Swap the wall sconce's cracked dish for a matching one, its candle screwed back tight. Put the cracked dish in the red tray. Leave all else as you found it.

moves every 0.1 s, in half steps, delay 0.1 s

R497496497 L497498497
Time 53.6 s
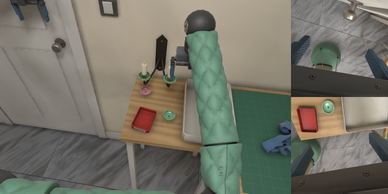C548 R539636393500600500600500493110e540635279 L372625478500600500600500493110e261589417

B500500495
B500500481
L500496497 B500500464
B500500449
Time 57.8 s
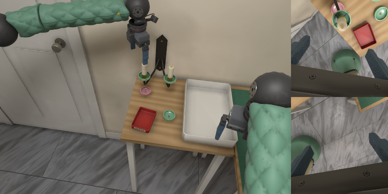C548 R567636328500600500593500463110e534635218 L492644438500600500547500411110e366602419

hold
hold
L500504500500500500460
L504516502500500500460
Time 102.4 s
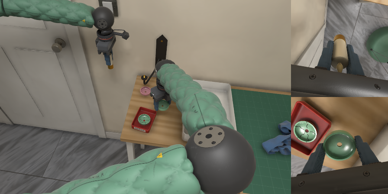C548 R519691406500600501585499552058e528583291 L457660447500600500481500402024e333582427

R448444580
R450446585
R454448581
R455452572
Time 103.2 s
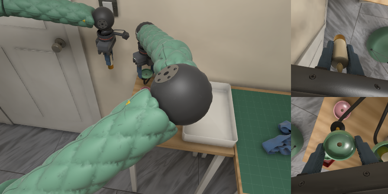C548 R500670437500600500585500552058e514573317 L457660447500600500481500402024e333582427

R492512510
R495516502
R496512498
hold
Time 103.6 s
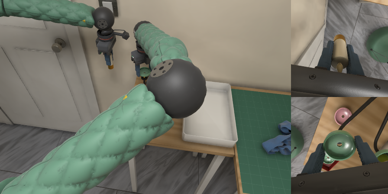C548 R498671441500600500585500552058e513574321 L457660447500600500481500402024e333582427

R498498499
hold
hold
R497498497
R497502497
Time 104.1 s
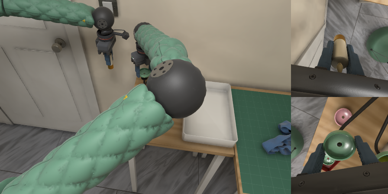C548 R498673441500600500585500552058e513574321 L457660447500600500481500402024e333582427

R497504497
R497506497
R497508497
R497508497
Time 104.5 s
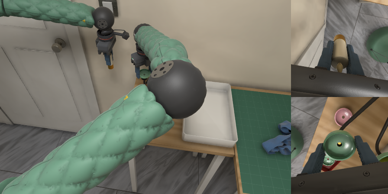C548 R498674441500600500585500552058e513575321 L457660447500600500481500402024e333582427

R498506499
R498506499
R496508498
R496506498
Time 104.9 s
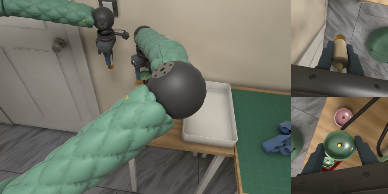C548 R498677441500600500585500552058e513576322 L457660447500600500481500402024e333582427

R498504499
R498502499
R498496499
hold
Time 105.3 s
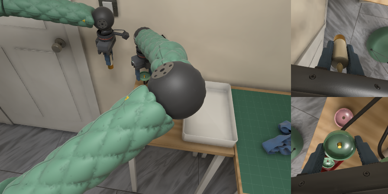C548 R498678441500600500585500552058e513576322 L457660447500600500481500402024e333582427

hold
hold
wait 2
R497496497500500500516
hold
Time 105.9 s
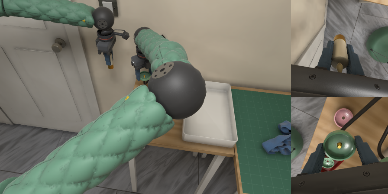C548 R498678441500600500585500552058e513576322 L457660447500600500481500402024e333582427

hold
R498496499
hold
R496488498
R496478498
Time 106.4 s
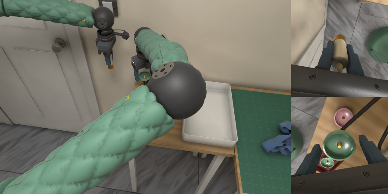C548 R498678441500600500585500552074e513576322 L457660447500600500481500402024e333582427

R499462497
R501448492
R510446480
R520454467
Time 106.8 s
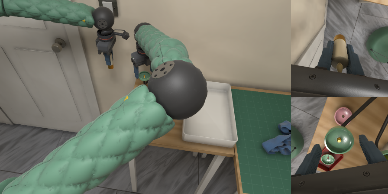C548 R498671440500600500585500552074e513574320 L457660447500600500481500402024e333582427

R533464446 L506496496
R543470431 L517496494500498500500
R554474421 L541496491500496500500
R559472420 L563496489500494500500
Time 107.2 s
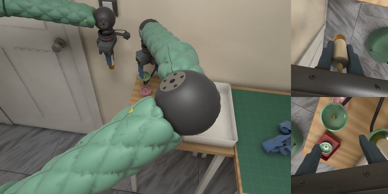C548 R505664430500600500585500552074e517571308 L459660446500600500482500402024e335582427

R563472424 L583496486500492500500
R566470428 L597496486501492498500
R565470436 L597496484501492498500
R561470445 L590494485501490498500
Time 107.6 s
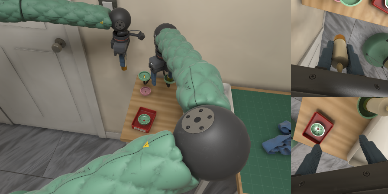C548 R519659414500600500585500552074e524573289 L477660444499600500487499401024e352586421

R552472457 L577496486501492498500
R542478465 L563498489503494499500
R527484476 L540504493
R517490485 L521512496500498500500
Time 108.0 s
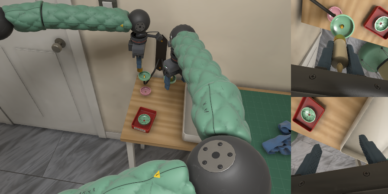C548 R531654404500600500585500552074e527575279 L494660441500600500493500400024e369592413

R505492493 L510516497
R499494497 L503516499
L501514498
L499512497
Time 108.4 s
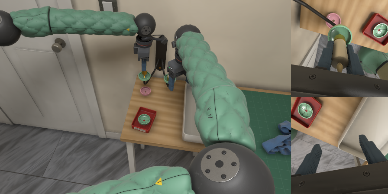C548 R534653403500600500585500552074e527576277 L498664441500600500493500400024e374595411

L497508497
hold
hold
hold
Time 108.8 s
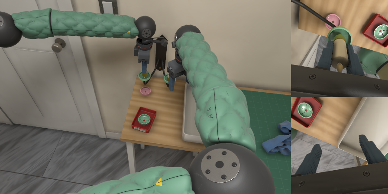C548 R534653402500600500585500552074e527576276 L498666441500600500493500400024e374597411

hold
hold
R496496500 L496496500
hold
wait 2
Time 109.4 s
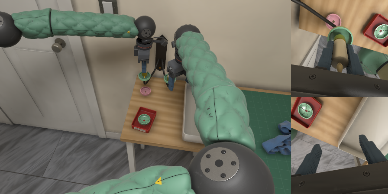C548 R534653403500600500585500552074e527576277 L498666441500600500493500400024e374597411

L496498498
L496502498
L496506498
L496508498
L497508497
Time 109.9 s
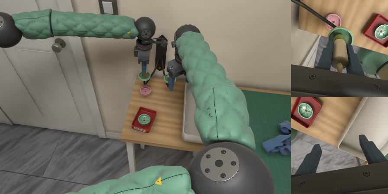C548 R534653403500600500585500552074e527576277 L498668441499600500493500400024e374597411

L497508497
L496496498
hold
hold
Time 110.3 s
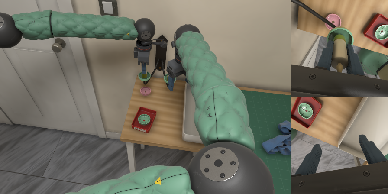C548 R534653403500600500585500552074e527576277 L498669441500600500493500400024e374598411

hold
hold
hold
L498496499500522500500
L498498499500548500500
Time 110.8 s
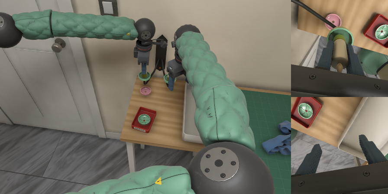C548 R534653403500600500585500552074e527576277 L498669441500600500492500400024e374598411

L498498499501580498500
L498498499500602500500
L496500498500614500500
L497500497498614499500
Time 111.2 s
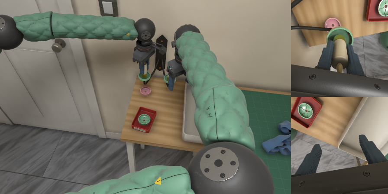C548 R534653403500600500585500552074e527576277 L498669441500600500436500423024e374600413

L497500497498616499500
L497500497498612499500
L497500497500612500500
L497500497498614499500
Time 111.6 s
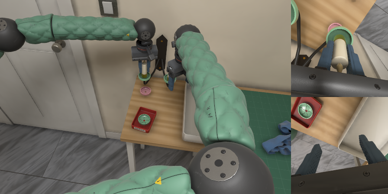C548 R534653403500600500585500552074e527576277 L498669441500600500401500486024e373604414

L497500497498616499500
L497500497500616500500
L496500498500616500500
L494500498500612500500
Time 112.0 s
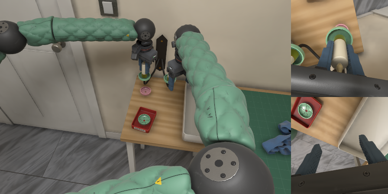C548 R534653403500600500585500552074e527576277 L498669441500600500430500572024e372607416

L494500498500614500500
L494500498499614502500
L494500498500614500500
L496500498500612500500
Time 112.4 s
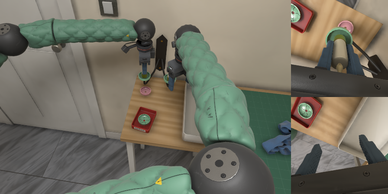C548 R534653403500600500585500552074e527576277 L498669441500600500506500600024e372610417

L496500498500616500500e525524486
L496500498500614500500
L496500498500616500500
L496500500500616500500
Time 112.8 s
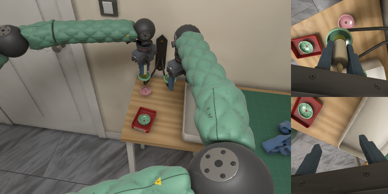C548 R534653403500600500585500552074e527576277 L498669441500600500571500570024e372612417

L496500500500614500500
L496500500500612500500
L496500500500612500500
L496500500500614500500
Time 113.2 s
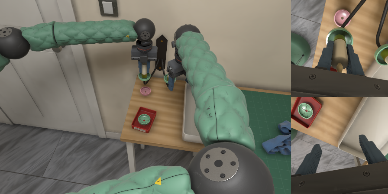C548 R534653403500600500585500552074e527576277 L498669441500600500599500483024e372615417

L496500498500612500500
L496500498500608500500
L498500499500592500500
L498500499500564500500
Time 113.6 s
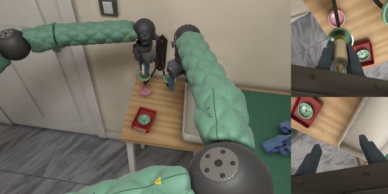C548 R534653403500600500585500552074e527576277 L498669441500600500556500417024e372616418

L498500499501534498500
hold
L498500499500502500500
hold
